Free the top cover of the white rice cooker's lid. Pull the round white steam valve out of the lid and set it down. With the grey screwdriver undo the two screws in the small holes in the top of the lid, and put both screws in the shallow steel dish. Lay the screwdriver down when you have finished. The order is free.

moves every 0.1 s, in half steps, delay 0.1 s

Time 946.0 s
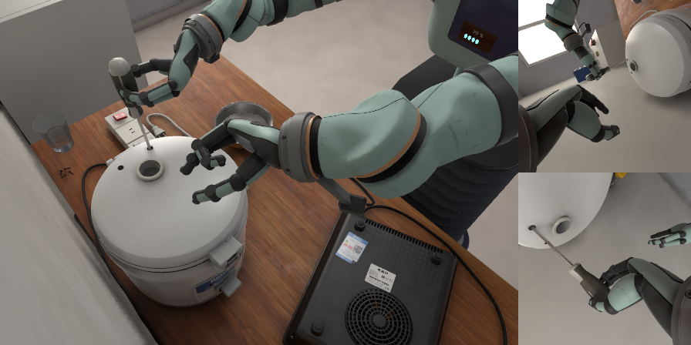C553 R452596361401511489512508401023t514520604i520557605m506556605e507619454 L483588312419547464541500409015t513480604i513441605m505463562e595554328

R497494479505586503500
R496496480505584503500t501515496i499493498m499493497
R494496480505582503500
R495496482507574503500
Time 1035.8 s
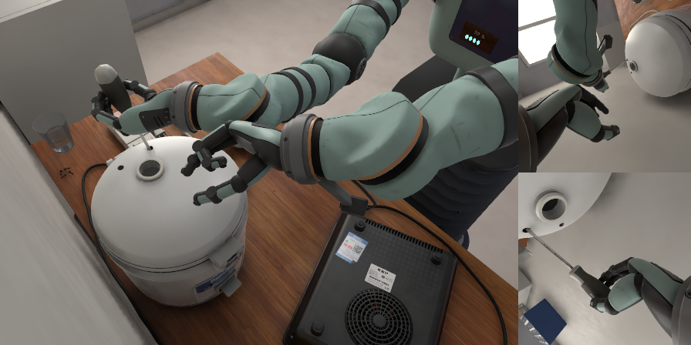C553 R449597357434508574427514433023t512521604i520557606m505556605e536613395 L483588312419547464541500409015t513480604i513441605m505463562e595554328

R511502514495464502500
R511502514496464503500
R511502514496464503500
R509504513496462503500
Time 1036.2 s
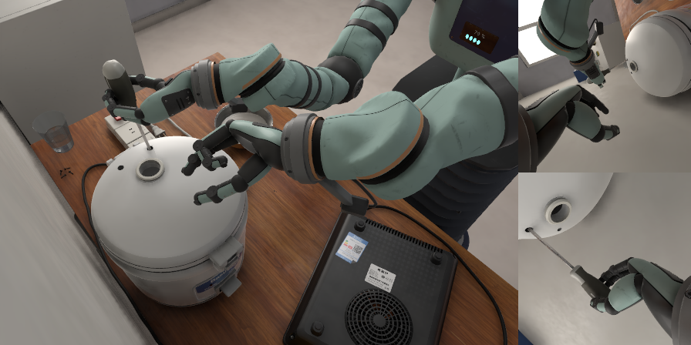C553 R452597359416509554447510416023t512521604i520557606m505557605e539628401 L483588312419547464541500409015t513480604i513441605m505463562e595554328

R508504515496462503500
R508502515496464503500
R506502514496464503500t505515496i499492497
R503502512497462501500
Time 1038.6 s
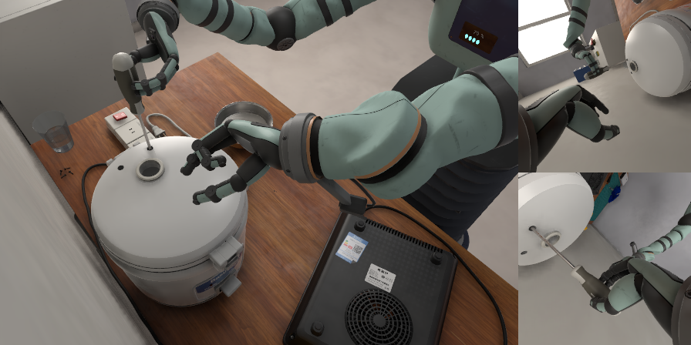C553 R453597363442508419581505442024t513521604i520557605m505557605e512627443 L483588312419547464541500409015t513480604i513441605m505463562e595554328

hold
R503500499e502500487
Re508504475
Re510504469
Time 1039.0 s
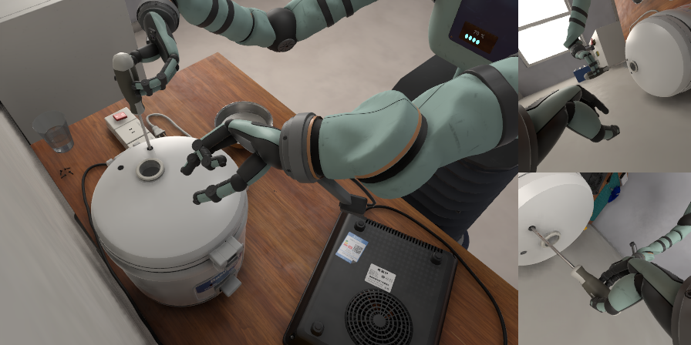C553 R453596363442508419581505442024t513521604i520557605m505557605e512628442 L483588312419547464541500409015t513480604i513441605m505463562e595554328

R503496499
R503490499
R504490495503518499500
R506494492504542497500
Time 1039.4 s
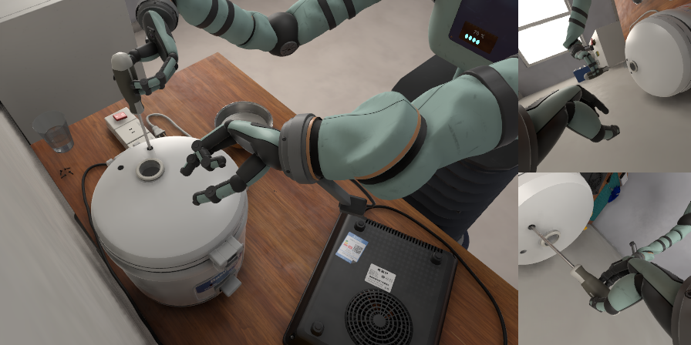C553 R453596363440509421580505440023t514521604i520557605m505556605e513628439 L483588312419547464541500409015t513480604i513441605m505463562e595554328

R506496487506564496500
R507496481508580497500e539536457
R504494478506588501500e551528418
R501494476506592501500e556510398
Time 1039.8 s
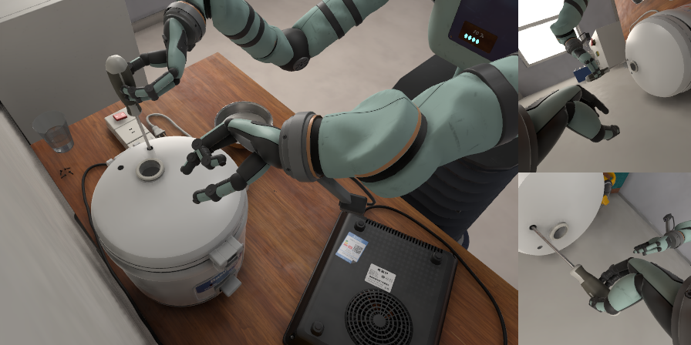C553 R452596361409513461540508409023t514520604i520557605m505556605e519635435 L483588312419547464541500409015t513480604i513441605m505463562e595554328

R498496477506594501500e540486408
R497498479505594503500e527464416
R495498482506592505500e527442407
R493496481509592504500e525412403
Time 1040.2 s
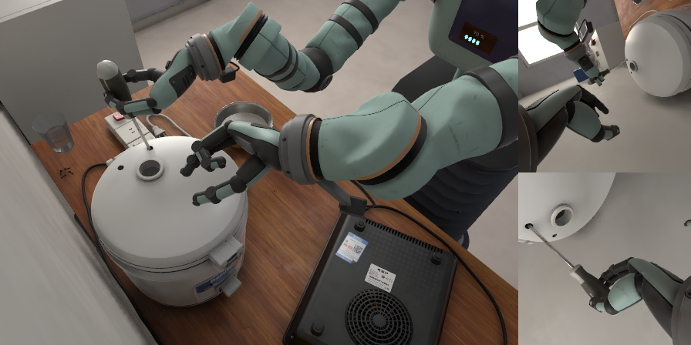C553 R449596358405513530472513405023t514520604i520557605m506556605e528633416 L483588312419547464541500409015t513480604i513441605m505463562e595554328

R496496480507578503500
R498496486506562505500
R497496492505544503500
R501494498504522502500
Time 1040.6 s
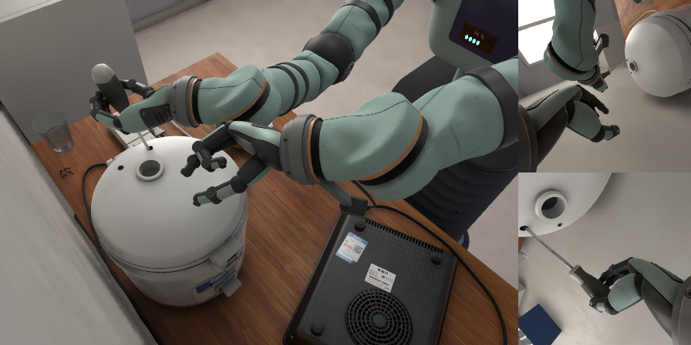C553 R448596356434507575426516434023t513520604i520556605m506556605e531612398 L483588312419547464541500409015t513480604i513441605m505463562e595554328

R503498504
R503504504
R503504504
R503502504
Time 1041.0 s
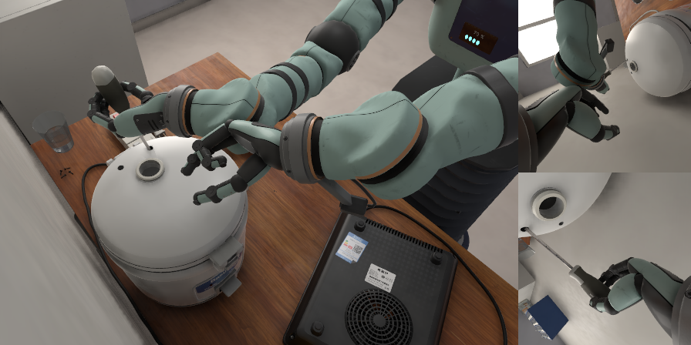C553 R448597356439506579423517439023t513520604i520556605m506556605e532604395 L483588312419547464541500409015t513480604i513441605m505463562e595554328

hold
hold
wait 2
R505498507497500501500
R509498509495494502500
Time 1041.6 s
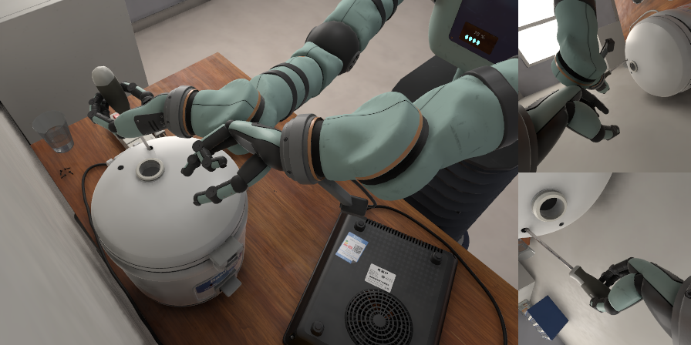C553 R448597356439506579423516439023t513520604i520556605m505556605e532605395 L483588312419547464541500409015t513480604i513441605m505463562e595554328

R512500512495480502500
R514500513495468502500
R513502515495464502500
R511502514495464502500
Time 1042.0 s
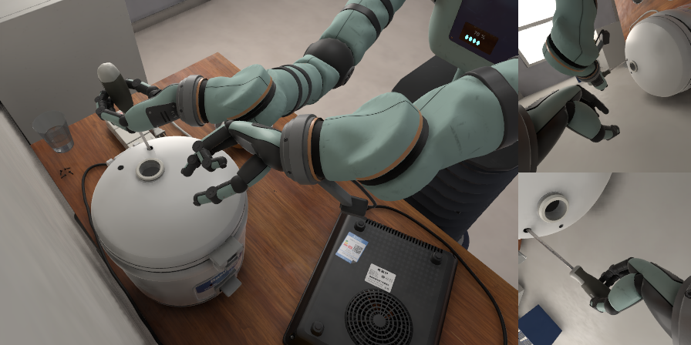C553 R450597357428508569432513428023t513520604i520557605m505556605e532618400 L483588312419547464541500409015t513480604i513441605m505463562e595554328

R511502514495464502500
R509502513496462503500
R509504513496462503500
R508504515496464503500
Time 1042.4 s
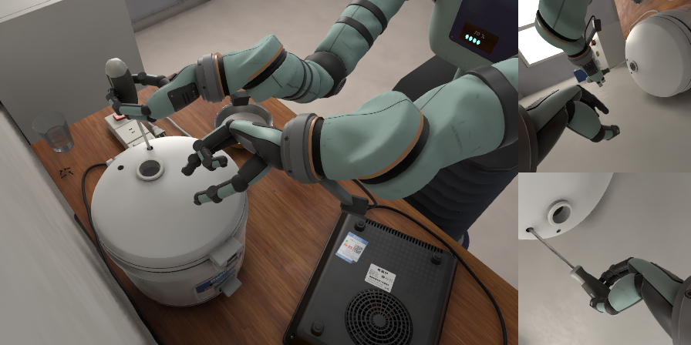C553 R452597359412509546455509411023t513520604i520557605m505556605e532631409 L483588312419547464541500409015t513480604i513441605m505463562e595554328

R508502515496464503500
R506504514496462503500
R504504511497462501500
R500502509500462500500
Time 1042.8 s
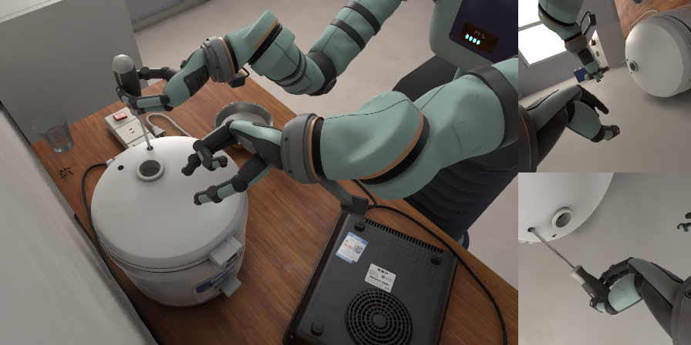C553 R454597361402508519481505402023t513520604i520557605m505556605e530638420 L483588312419547464541500409015t513480604i513441605m505463562e595554328

R498502508501462498500
R498502508501462498500
R499502506500460500500
R499502506500460500500
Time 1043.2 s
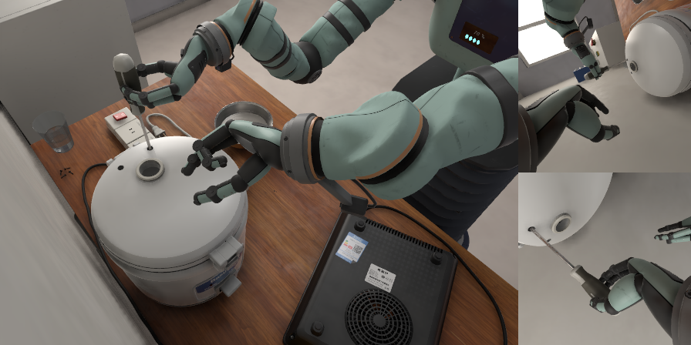C553 R454596362401508492509505401023t513520604i520557605m505556605e524639431 L483588312419547464541500409015t513480604i513441605m505463562e595554328

R501502507501462498500
R500502509501462498500
R499502506500460500500
R497502505500460500500
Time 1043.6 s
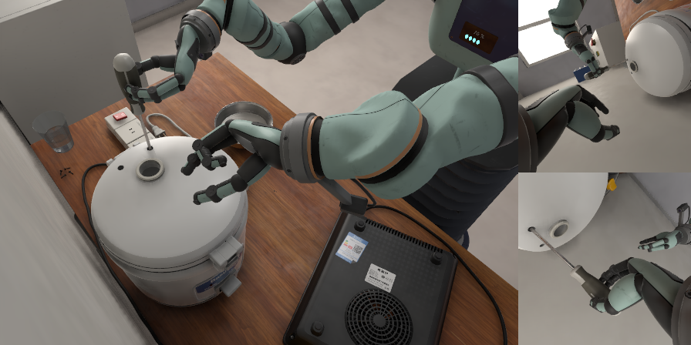C553 R454596362407508464536505407023t513520604i520557605m505556605e517636445 L483588312419547464541500409015t513480604i513441605m505463562e595554328

R497502507501462498500
R497502505501462498500
R497502505500462500500t506516496i499492499m500492497
R497502505500460500500
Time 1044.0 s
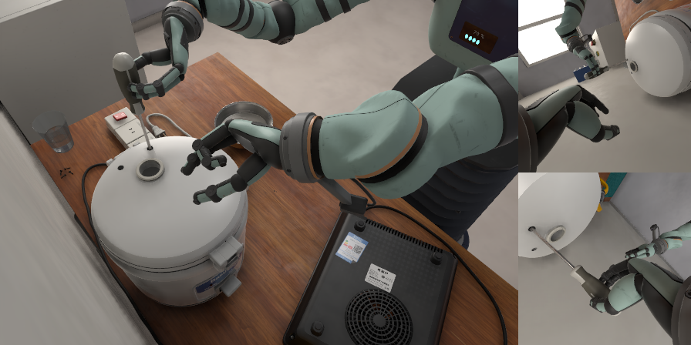C553 R454596363421508439561505421023t513520604i520557605m505556605e511629453 L483588312419547464541500409015t513480604i513441605m505463562e595554328

R498502504500460500500
R496500503500468500500
R499500502500482500500
hold
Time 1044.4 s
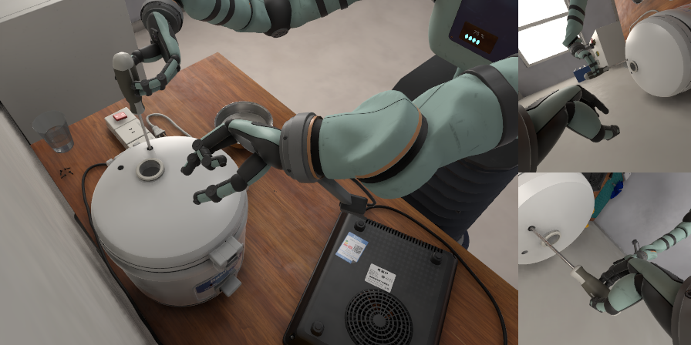C553 R453596363440508420580504440024t513520604i520557606m505556605e509624452 L483588312419547464541500409015t513480604i513441605m505463562e595554328

hold
hold
R503498499
R503494499
R503490499
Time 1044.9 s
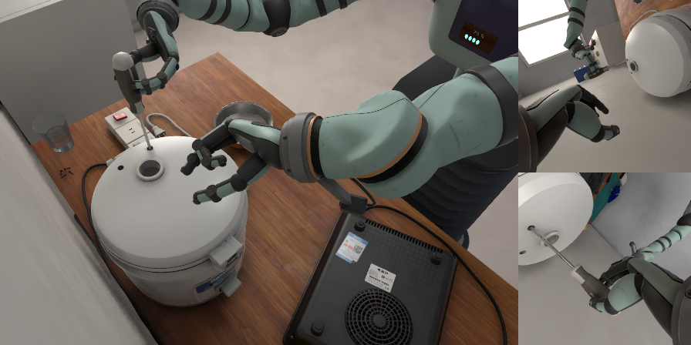C553 R453596363442508419581505442024t514520604i520557606m506556605e509623451 L483588312419547464541500409015t513480604i513441605m505463562e595554328

R504488500
R504486500
R504488500500500500500
Rt502516496
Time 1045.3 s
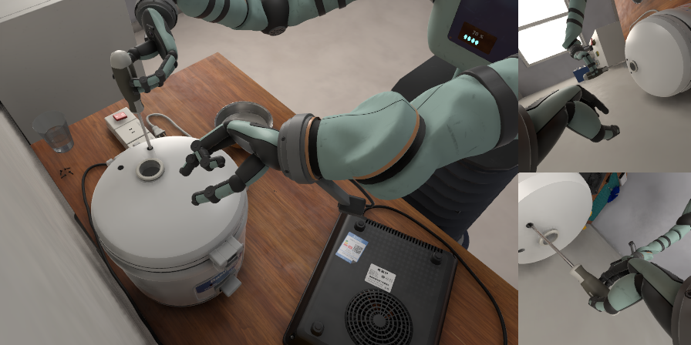C553 R453595363442508419581505442023t515520604i520557606m506556605e508622451 L483588312419547464541500409015t513480604i513441605m505463562e595554328

hold
hold
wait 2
R505496498
hold
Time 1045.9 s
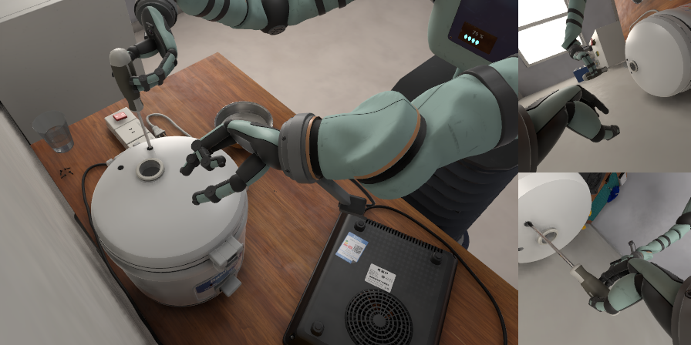C553 R453594363442508419581505442023t515520604i520557606m506556605e508622451 L483588312419547464541500409015t513480604i513441605m505463562e595554328

hold
hold
R504500500
R504504500501504498500
R504502495504524497500
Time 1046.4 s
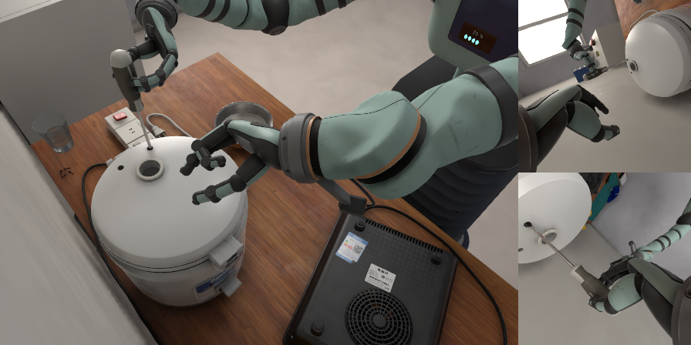C553 R453595363442508419581504442023t514520604i520557606m506556605e508622451 L483588312419547464541500409015t513480604i513441605m505463562e595554328

R505502489505546498500
R502504486507566499500
R502504481507576499500
R501500479506582501500e526534419
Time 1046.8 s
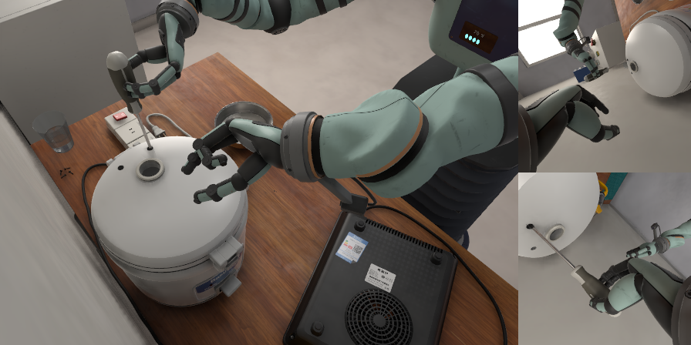C553 R452595361416513448553507416023t513520605i520556606m505555605e509624455 L483588312419547464541500409015t513480604i513441605m505463562e595554328

R498500477506590501500
R497498479504594500500
R497498479505594503500
R496496480506594505500
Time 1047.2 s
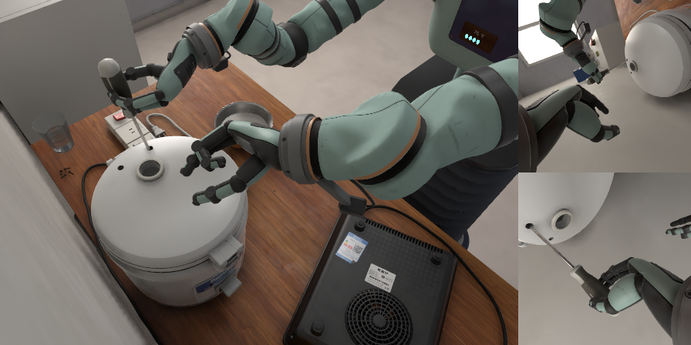C553 R450596359402514512490512401023t513520605i520556606m506555605e516630432 L483588312419547464541500409015t513480604i513441605m505463562e595554329

R498496481508592506500e540426375
R498494481508582506500e533398391
R496494485507568503500e533376405
R501494494505542503500
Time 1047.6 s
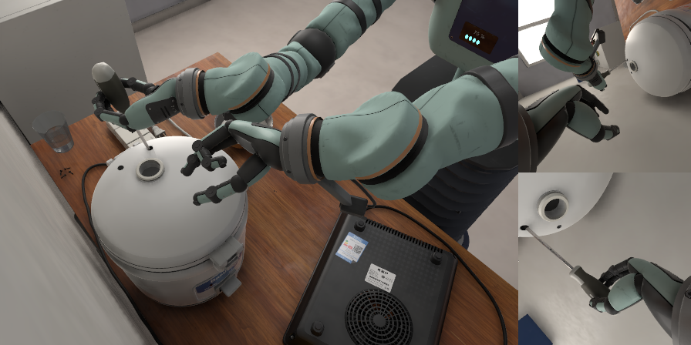C553 R448596356429508570432516429023t513520605i520556606m506556605e525615406 L483588312419547464541500409015t513480604i513441605m505463562e595554328

R506494501501516503500
hold
R502496505
hold
